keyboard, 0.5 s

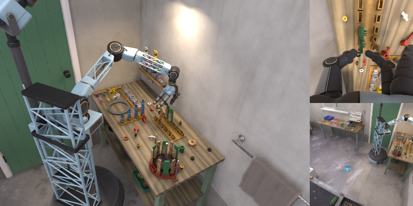R 169 1094 1488, -5 100 -3, -85 -6 -52, 21, tips 0 -24 176, 30 122 160, 0 21 178, -30 125 157. Base. Camera 1291, 3 59 80, 100 -5 0

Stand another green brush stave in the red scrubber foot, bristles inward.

> f7 x1
